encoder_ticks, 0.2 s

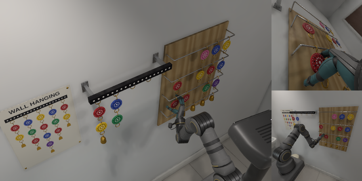R joints 3 49 -7 111 22 -93 53, 599 -132 1026, 100 1 -1, 1 -76 65, 72, tips 13 -3 105, 18 82 105, 3 82 105. Torso joints 564. Base. Camera -203 653 2167, 60 -40 -69, -55 -84 1
2087,2611,1971,3315,2297,995,2654,72,13,-3,105,18,82,105,3,82,105,564,0,0,2048

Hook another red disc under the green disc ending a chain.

2087,2610,1970,3315,2297,995,2654,61,13,4,105,18,73,105,3,74,105,565,0,0,2048
